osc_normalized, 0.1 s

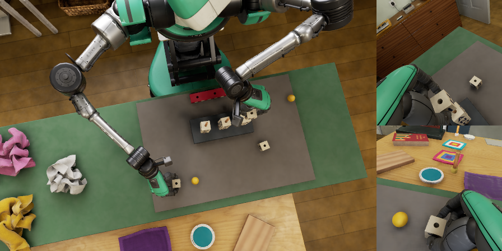R 676 -181 830, 7 50 -86, 99 -12 1, 17, tips 15 23 125, 15 67 126, 6 44 74, -10 41 66, -21 40 59. L 487 117 1023, 17 -4 -98, -18 -98 1, 17, tips 15 -23 125, 15 -65 126, 7 -45 63, -10 -42 56, -22 -42 51. Base. Camera 602 -119 1865, -13 3 -99, 19 98 0

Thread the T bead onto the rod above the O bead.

[0.000, 0.000, 0.000, 0.000, 0.000, 0.000, 0.96, 0.000, 0.024, -0.005, 0.000, -0.010, -0.004, 0.000, 0.000, 0.000, 0.000, 0.000, 0.000, 0.000, 0.000, 0.000, -0.002, 0.000, -0.033, 0.000, 0.000, 0.000, 0.96, 0.000, 0.000, 0.000, 0.000, 0.000, 0.000, 0.000, 0.000, 0.000, 0.000, 0.000, 0.000, 0.000, 0.000, 0.000, 0.000, 0.000, 0.000]
